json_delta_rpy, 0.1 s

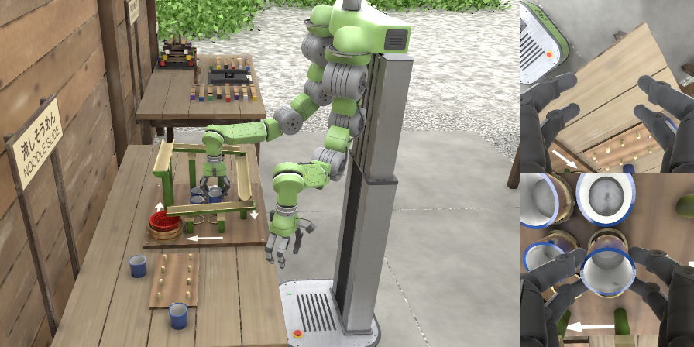R 488 -81 98, 0 0 -100, -100 1 0, 41, tips 18 -28 146, 18 29 146, -18 30 146, -18 -28 146. L 289 497 226, 0 0 -100, 60 80 0, 62, tips 18 39 146, 18 -39 146, -18 -39 146, -18 39 146. Base. Camera 476 1605 1086, -9 -88 -47, -100 9 3

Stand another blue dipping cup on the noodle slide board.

{"right": {"position": {"x": -0.3, "y": 0.2, "z": -5.4}, "grip": 0.20}}
